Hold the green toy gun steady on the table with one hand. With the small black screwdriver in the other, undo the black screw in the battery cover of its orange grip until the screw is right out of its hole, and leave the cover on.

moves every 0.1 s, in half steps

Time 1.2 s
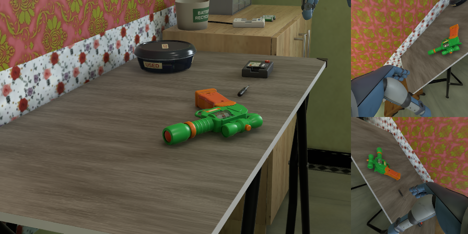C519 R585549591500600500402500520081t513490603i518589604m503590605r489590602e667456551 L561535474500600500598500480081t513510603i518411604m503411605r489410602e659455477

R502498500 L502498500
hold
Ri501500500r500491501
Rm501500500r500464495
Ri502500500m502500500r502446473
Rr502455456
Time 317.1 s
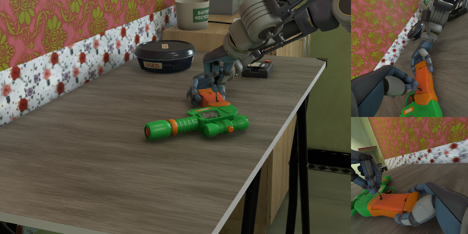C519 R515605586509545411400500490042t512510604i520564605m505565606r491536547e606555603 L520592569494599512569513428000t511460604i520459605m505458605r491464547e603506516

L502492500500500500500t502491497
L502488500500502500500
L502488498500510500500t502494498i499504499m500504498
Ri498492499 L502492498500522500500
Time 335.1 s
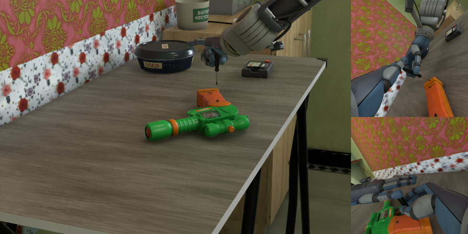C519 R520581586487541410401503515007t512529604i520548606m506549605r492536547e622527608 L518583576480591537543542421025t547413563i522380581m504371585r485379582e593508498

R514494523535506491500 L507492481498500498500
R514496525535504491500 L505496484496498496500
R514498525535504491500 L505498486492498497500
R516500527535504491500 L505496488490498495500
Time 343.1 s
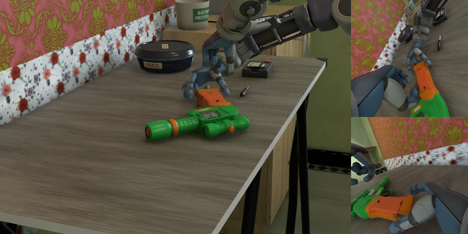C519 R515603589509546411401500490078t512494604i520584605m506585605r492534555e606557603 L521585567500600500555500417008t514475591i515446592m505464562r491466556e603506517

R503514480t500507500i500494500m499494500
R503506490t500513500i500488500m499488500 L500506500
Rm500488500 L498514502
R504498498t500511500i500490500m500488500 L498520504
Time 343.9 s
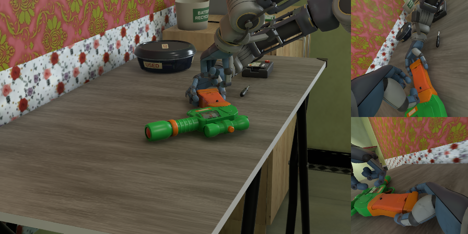C519 R515605586509546411401500490049t513509605i520571606m505570605r492534555e607555603 L520591568500600500555500417008t514475591i515446592m505464562r491466556e600510518

R502498498t502525495i499488499m500488498r500500498 L498520500
Rt502525494i499486498m500485497r500500498 L500518500
Rr500500498 L500516502
Rr500500498 L500512500
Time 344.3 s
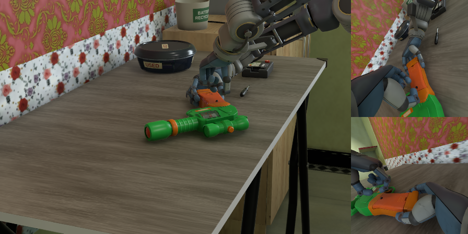C519 R515605586509546412401500490042t512513605i520567605m505568605r492534552e607555603 L519597569500600500555500417008t514475591i515446592m505464562r491466556e598513518

Ri499488498r500500498 L500510500
Rt502523494i499489498m500488497r500500498 L502508500
Rt502521495i499491499m500489497r500500498 L502506500
Rt501519496i499492499m500490498r500500498 L502502498
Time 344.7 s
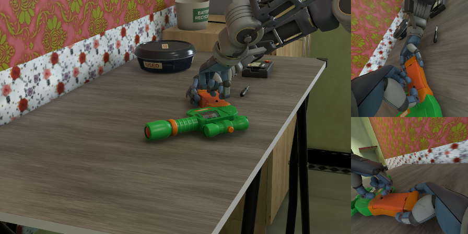C519 R515605586509546412401500490042t513513604i520567605m505568605r492534550e607555603 L519599569500600500555500417008t514475591i515446592m505464562r491466556e597514518

Rt501518496m500491498r500501498
Rt501517497i499493499
hold
Rt501518497r500501499
hold
Rt501520496i499492499m500490498 Li500501499
Rt502521496i499491499 L500502498t500499500
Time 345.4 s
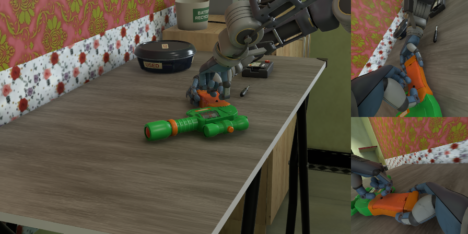C519 R515605586509546412401500490042t513513604i520567605m505568605r492536547e607555603 L519599569500600500555500417008t514475591i515446592m505464562r491466556e597514518

Rt502522496 L498508498i500501500
L498508498
L500504500
L502502500
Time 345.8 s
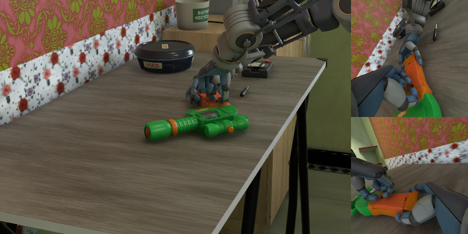C519 R515605586509546412401500490042t513513604i520567605m505568605r492536547e607555603 L519601569500600500555500417007t514474591i515447592m505464562r491466556e596515518

L502502500
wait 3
L502500498
L502502498
hold
hold
Lt500496500i500505501
Rt501521496
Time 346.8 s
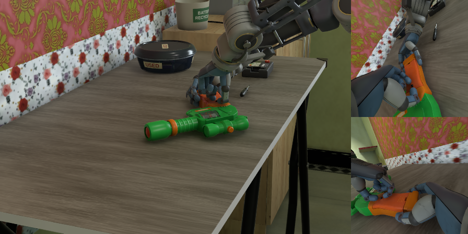C519 R515605586509546412401500490042t513513604i520567605m505568605r492536547e607555603 L519601569500600500555500417006t514474591i515448592m505464562r491466556e596515518

hold
Lt501497500i501505500
Lt500497500i500505500
Li501505500
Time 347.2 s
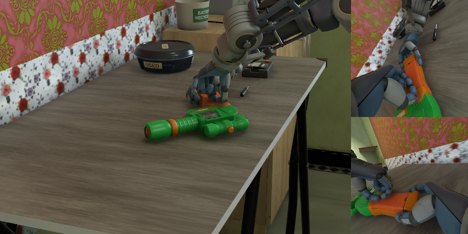C519 R515605586509546412401500490042t513513604i520567605m505568605r492536547e607555603 L519601569500600500555500417000t515470591i516453592m505464562r491466556e596515518

Lt500496500i500499500
Lt500496500i500499500
Lt500500499i500502499
Lt501499498i501505498m500500499r500500499
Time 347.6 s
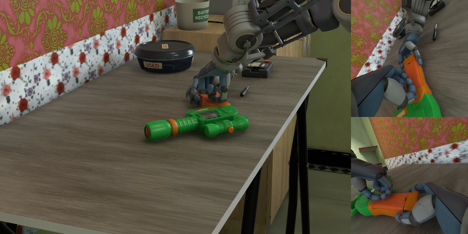C519 R515605586509546412401500490042t512513604i520567605m505568605r492536547e607555603 L519601569500600500555500417000t514467591i516453592m505464563r491466556e596515518

Lt501498498i501506498m500500497r500500497
hold
Lm500500497
Lm500500497r500500498
Lr500500498
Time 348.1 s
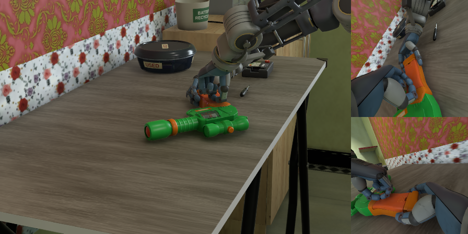C519 R515605586509546412401500490042t512513604i520567605m505568605r492536547e607555603 L518601569500600500555500417000t515468590i516454592m505463558r491466552e596515518

Lm500500497r500500498
L502494498
L502486498m500500497r500499498
L502480498
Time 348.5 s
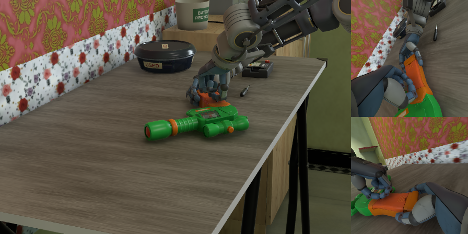C519 R515605586509546412401500490042t512513604i520567605m505568605r492536547e607555603 L519600569501600500556500417000t515466590i516456591m505463555r491466550e596515518

L502478498t500498499i501505498m500499498r500499498
Lt500498499
Lr500499499
L502498498t500497499
Li500503498
hold
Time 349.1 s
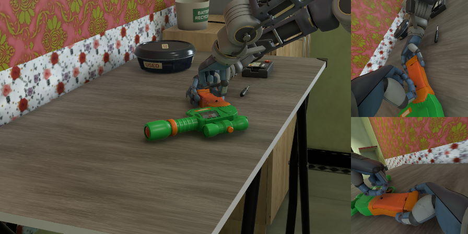C519 R515605586509546412401500490042t512513604i520567605m505568605r492536547e607555603 L519598569500600500555500417000t515466590i517457591m505462554r491464548e597514518

Lt500499500i500502499m500500501
Lm500500502r500500501
L502498498500488500500t500499500i500500499r500501502
L502498498500472502500t500503500i499496500m500499503r500501504
L502496500502464502500t500506500i499492500m500501505r500502506
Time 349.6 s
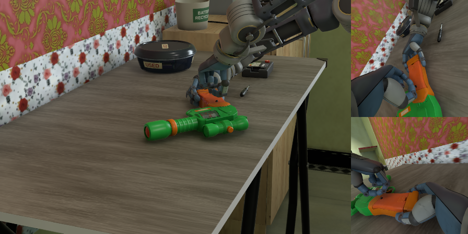C519 R515605586509546412401500490042t512513604i520567605m505568605r492536547e607555603 L519598569500600500564500423000t514467590i516456591m505462556r491465550e599512520

L502496500502464502500t500507500i499492500m500501503
L502500498500462504500m500500503
L502500498500462504500m500500502
L502500500500462502500
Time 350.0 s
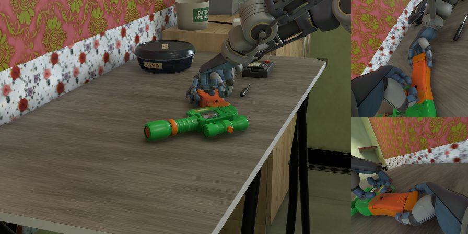C519 R515605586509546412401500490042t512513604i520567605m505568605r492536547e607555603 L519598569498600501583502444005t514473590i515448591m505463560r491467555e606511527

L502502498500462502500m500500502
L504502500500462502500
L502502498500462502500
L502502500502464502500m500500501
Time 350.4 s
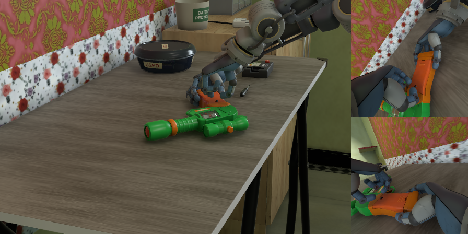C519 R515605586509546412401500490042t512513604i520567605m505568605r492536547e607555603 L519599568497600500595503470006t514474590i515448591m505463562r491467555e615516540

L502502500502464502500
L502502500500466502500
L502504500500472502500
L502504498500482502500
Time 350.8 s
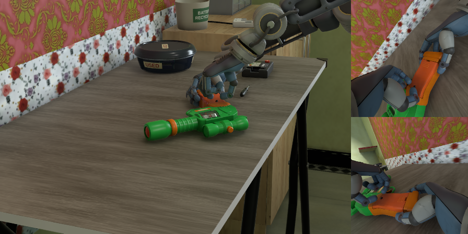C519 R515605586509546412401500490042t512513604i520567605m505568605r492536547e607555603 L519600569495600500600505494006t514474590i515448591m505463562r491467555e622525550

hold
hold
hold
L502500502
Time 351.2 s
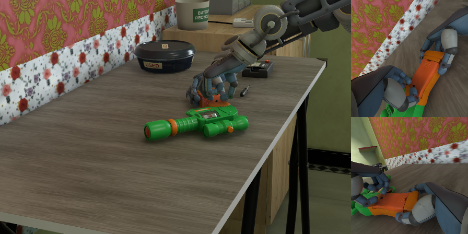C519 R515605586509546412401500490042t512513604i520567605m505568605r492536547e607555603 L519600568495600500600505497006t514474590i515448591m505463562r491467555e622527552

L504504502
L504504500
L502504500
L502504500
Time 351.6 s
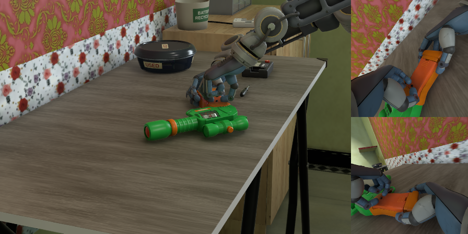C519 R515605586509546412401500490042t512513604i520567605m505568605r492536547e607555603 L519601569495600500600505497006t514474590i515448591m505463562r491467555e622527552

L502504498
Lt500500501
hold
Li500499501
Rt502521496
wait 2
L502500498
L502496496t500500502i499499501
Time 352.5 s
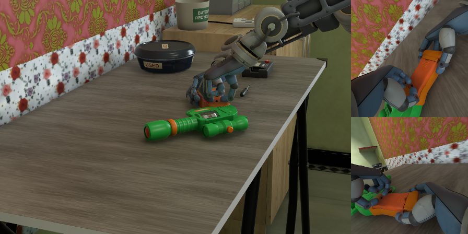C519 R515605586509546412401500490042t513513605i520567605m505568605r492536547e606555603 L519601569495600500600505497006t514473590i515447592m505463562r491467555e622527552

L502498496
L502502498
L502504498i500501500
L502506498
Li500501499
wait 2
L502506498t500496500i500505500
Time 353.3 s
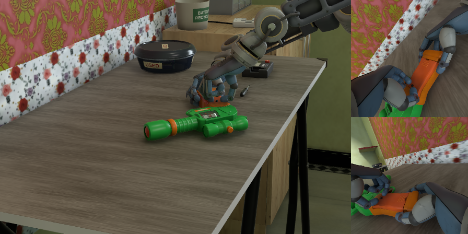C519 R515605586509546412401500490042t513513605i520567605m505568605r492536547e606555603 L519601569495600500600505497005t514473591i515448591m505463562r491467555e622527552

hold
hold
Lt500497500i500505500
hold
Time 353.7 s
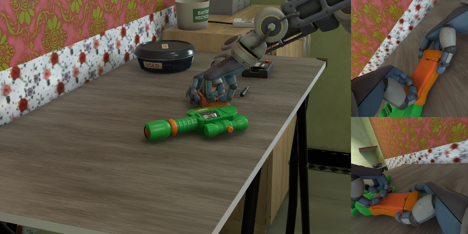C519 R515605586509546412401500490042t513513605i520567605m505568605r492536547e606555603 L519601569495600500600505497000t514470590i515453591m505463562r491467555e622527552

Lt500497500i500499500
Lt500497500i500498500
Lt500497500
Lt500497501
Lt500497501
Lt500501500
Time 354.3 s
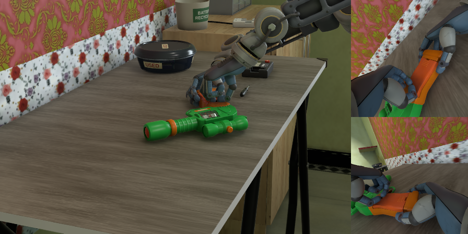C519 R515605586509546412401500490042t513513605i520567605m505568605r492536547e606555603 L519602569495600500600505497000t514467590i516452591m505463562r491466555e622527552

Lt500499499i500503499m500500498r500499499
Lt501499498m500500497r500500497
Lt501498499
Lm500500497r500500498
Lm500500497r500500498
Lr500500498
hold
L502498500m500500497r500499498
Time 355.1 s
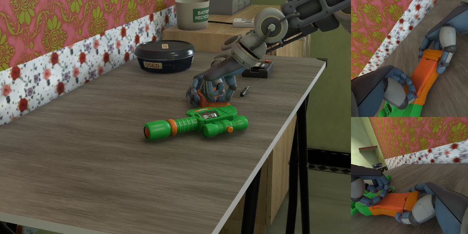C519 R515605586509546412401500490042t513513605i520567605m505568605r492536547e606555603 L519602568495600500600505497000t515467589i516453590m506463557r491466551e622527552

L502496500
L502494500
L502492500t500499500i500501500
Lm500500501
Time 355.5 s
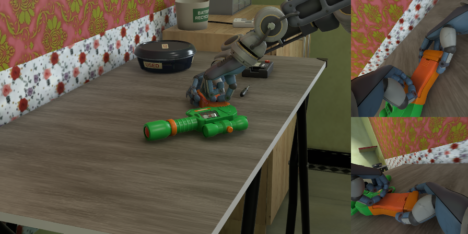C519 R515605586509546412401500490042t513513605i520567605m505568605r492536547e607555603 L519601569495600500600505497000t515467589i516453591m506463555r491465549e622527552

L502496498m500500502r500500501
Li500502499e502506504
Lt500499500
Lm500500501r500500501
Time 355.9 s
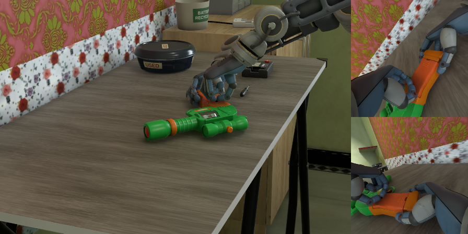C519 R515605586509546412401500490042t513513605i520567605m505568605r492536547e607555603 L519601568495600500600505497000t515466589i516453591m506463556r491465550e623528552

hold
L502496500t500498499i500503499r500499500
L502494500m500500499r500500499
L502492498t500498499m500500498r500499498
L502490498t500498499i500502499
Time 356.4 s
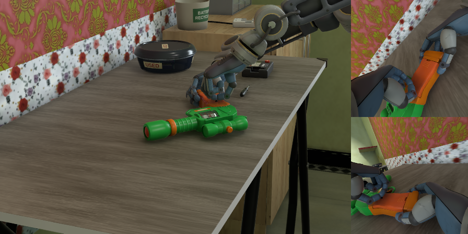C519 R515605586509546412401500490042t513513605i520567605m505568605r492536547e607555603 L519600569495600500600505497000t515465589i516455591m506463556r491465550e623527552

Lt500499500i500501500r500500499
Lm500500501r500501501
hold
Lm500500502
Lr500500501
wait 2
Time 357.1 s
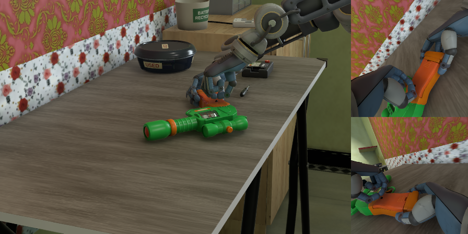C519 R515605586509546412401500490042t513513605i520567605m505568605r492536547e607555603 L519600569495600500600505497000t515465590i516455591m506463557r491465550e623527552

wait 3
L500500498t500502500i500499500m500500502r500500502
L500502498t500506501i499495500r500501504
L502504498t500508501i499493500r500501504
L502506498m500500502r500501503
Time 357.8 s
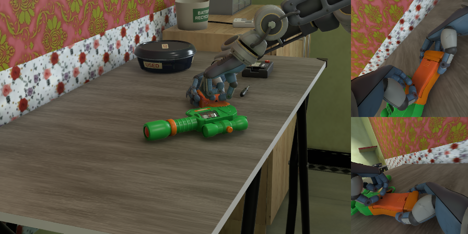C519 R515605586509546412401500490042t513513605i520567605m505568605r492536547e607555603 L519601568495600500600505497002t515471590i515450591m506463559r491466554e623527552

L502506498r500500502
L502504498m499500502
L502504500m499500503
L502504500m500500502
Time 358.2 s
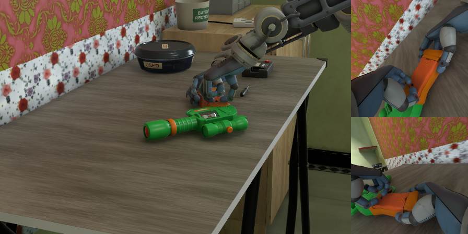C519 R515605586509546412401500490042t513513605i520567605m505568605r492536547e607555603 L519602568495600500600505497005t514473590i515448591m505463561r491466556e623528552

L502506500
Li500500501
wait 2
Lt500496501i500504501
hold
Rt501520496i499492500 Li500505501
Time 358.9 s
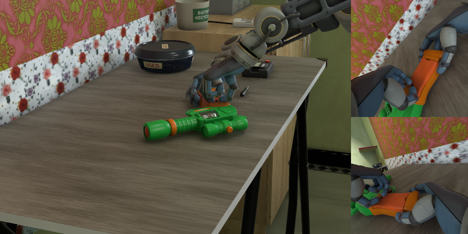C519 R515605586509546411401500490042t513513605i520567605m505568605r492536547e607555603 L519601568495600500600505497001t514470590i515451592m506463562r491466556e622528552

Lt500497500i500505500
L504506498t500497500i500505500
Li500505500
Lt500497500i500499500
Lt500501500i500501500
Lt501498498i501503498m500500499r500500499
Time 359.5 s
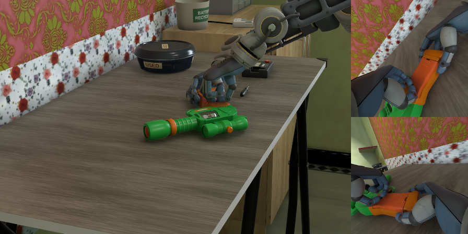C519 R515605586509546411401500490042t513513604i520567606m505568605r492536547e607555603 L519602568495600500600505497000t514468590i516454591m506463562r491466556e622528552

Lm500500498r500500498
Rt501519496
Lm500500498r500500498
Lt500498500
hold
Ri500493499 Lr500500499
L504502500
L504500500
L504498500500500500500
hold
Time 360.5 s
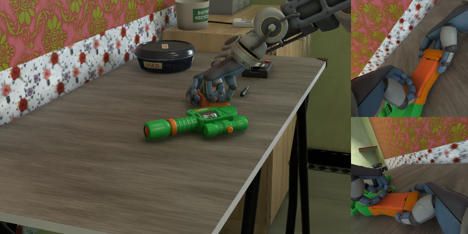C519 R515605586509546411401500490042t513513604i520567605m505568605r492536547e607555603 L519602568495600500600505498000t514467590i516454591m506463559r491466552e622528552

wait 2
L502496500
hold
L502496500i500504499
Lm500500499
Lt501498499r500499499
Lt501497499i501505498m500500498
Lt501496498i501505497r500499498
Lt501495498i501506497m500500498r500500498
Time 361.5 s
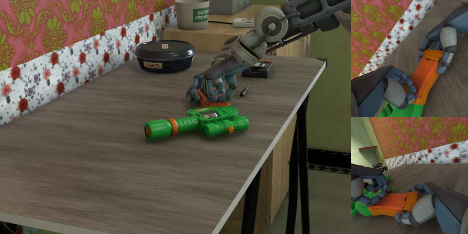C519 R515605586509546411401500490042t512513604i521567605m505568605r492536547e607555603 L519601568495600500600505497000t514467590i516455592m506463557r491465551e623528552

L502498498500498500500t501495497i501507496m500500498r500500498
L502496498500484500500m500500497r500499498
L502496500500470500500t501494497r500499498
L502496500500464500500m500500498
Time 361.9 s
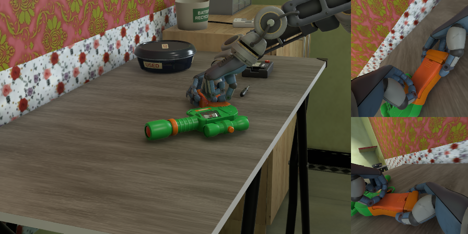C519 R515605586509546412401500490042t512513604i521567605m505568605r492536547e607555603 L519601568495600499599505513000t514467590i516455592m506463555r491464548e625533555

L502494500500464502500t501493497i501508496m500499498r500500498
L502494500500468502500t502492496i502508495
L502492500500472500500i502509494e496524504
L502494500500484500500t502491495i502510493e494506498
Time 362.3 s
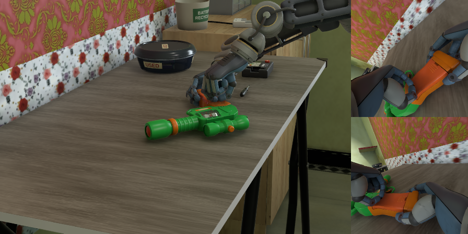C519 R515605586509546412401500490042t512513604i521567605m505568605r492536547e607555603 L519601568495600498594505535000t514467591i516455592m506462553r491464547e626541559

Lt503489494i503511492
Rt502518497m500491498 Li502512492r500500501
Lt502488493m500500501
Lt502489493i502510493
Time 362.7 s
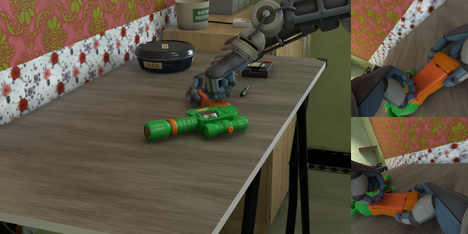C519 R515605586509546411401500490042t513513604i520567605m505568605r492536547e607555603 L519600569495600498594505535000t514466590i516458591m506462553r491464548e625541558

Lt502488493i502511493
Lt502487492i502511492
Rt502519496i498493499 Li502512492
Lt502486491m500500499r500500499
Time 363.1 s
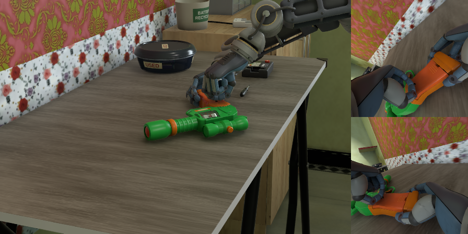C519 R515605586509546411401500490042t513513604i520567605m505568605r492536547e607555603 L519600569495600498594505535000t514466590i516458591m506462554r491464548e625541558

Lt502488493i502511493
Rt502521495i499491499m500489497 L502494498t501492495i501508495m500500498r500499498
Rt502522495 L502492500500504500500t501494496i501505496
L500494502500516502500t500499498i500500498m500501502r500501502
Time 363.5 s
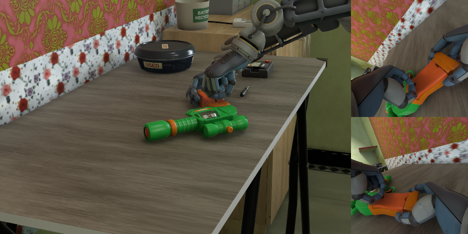C519 R515605586509546412401500490042t513513604i520567605m505568605r492536547e607555603 L519600569495600498595506532000t514466590i517458591m506462552r491463546e625540558

Rt502521495 L500496502500526502500t500506499i499493500m499500506r500501504
Rt501520496 L500498502500530502500t500510501i499488501m499501509r500502508
L500498504500532502500i499490501m500499506r500501507
Rt501519496i499492499m500490498 L500498504500532500500i499494501m500500505r500501506
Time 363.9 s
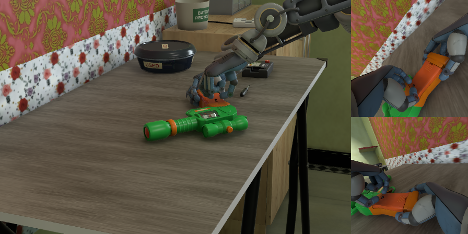C519 R515605586509546411401500490042t513513604i520567605m505568605r492536547e607555603 L519600570493600499599507509007t514474590i516447591m505463560r491466554e625533555

Rt501518496m500491498 L500498502500526500500t500502500
Rt501517497i499493500 L500500500500514500500m500501502
hold
Rt501518497 Lt500499500i499501500
hold
Li500501500
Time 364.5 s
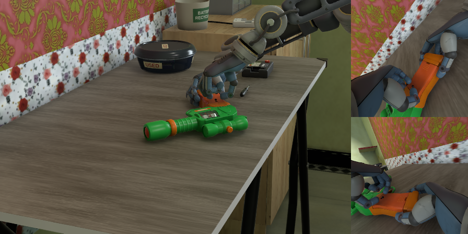C519 R515605586509546411401500490042t513513604i520567606m505568605r492536547e607555603 L519600570493600500600507500006t514474590i515447592m505464562r491466556e623528552

hold
hold
Rt501520496i499492499
hold
L502498498
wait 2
L500500496500486500500
L500500496500470500500
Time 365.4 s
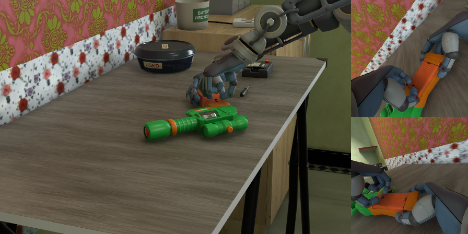C519 R515605586509546411401500490042t513513604i520567606m505568605r492536547e607555603 L519600570493600500600507502006t514474590i515447592m505464562r491466556e623529553

L502502498500464502500
L502500496500466502500
L502502496500480500500
hold
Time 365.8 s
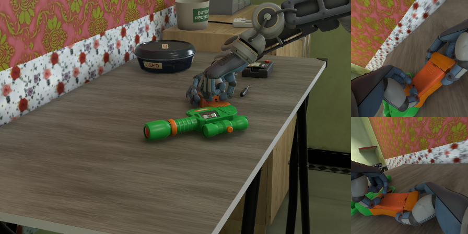C519 R515605586509546411401500490042t513513604i520567606m505568605r492536547e607555603 L519601569493600498596507527006t514474590i515447592m505464562r491466556e625539558

hold
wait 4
L502500500
hold
L502500500
